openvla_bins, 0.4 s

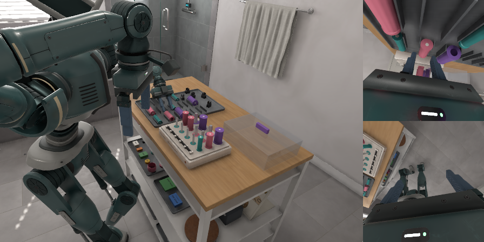R -102 -11 540, -5 84 53, -18 52 -84, 110. L -75 -66 1241, 31 94 -13, 87 -22 44, 37. Base. Camera 662, 5 -84 -53

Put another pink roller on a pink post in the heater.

128 128 128 128 128 128 255 127 140 136 128 128 128 77 128 128 128
